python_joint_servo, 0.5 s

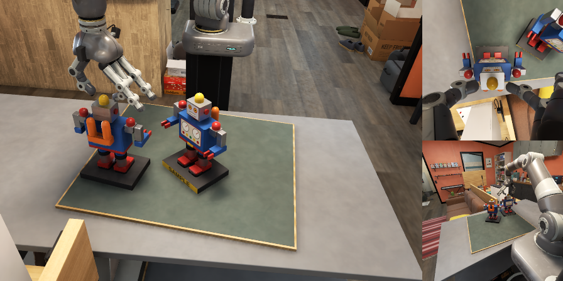R joints 27 47 14 54 -39 96 -117, 717 -249 285, 0 0 -100, 31 95 0, 53, tips 0 -39 162, 30 124 157, 0 37 164, -30 124 157. Torso joints 788. Base. Camera 1499 43 752, -80 -1 -60, -4 100 5
arm.servo_j([0.479, 0.820, 0.245, 0.938, -0.688, 1.677, -2.045])
arm.gripper.move(0.053)
arm.move_thumb(0.000, -0.039, 0.162)
arm.move_index(0.030, 0.124, 0.157)
arm.move_middle(0.000, 0.037, 0.164)
arm.move_ring(-0.030, 0.124, 0.157)
torso.move(0.788)
base.move(0.000, 0.000, 0.000)

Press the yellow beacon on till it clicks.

arm.servo_j([0.531, 0.549, 0.266, 1.233, -0.634, 1.648, -2.029])
arm.gripper.move(0.054)
arm.move_thumb(0.000, -0.040, 0.162)
arm.move_index(0.030, 0.125, 0.158)
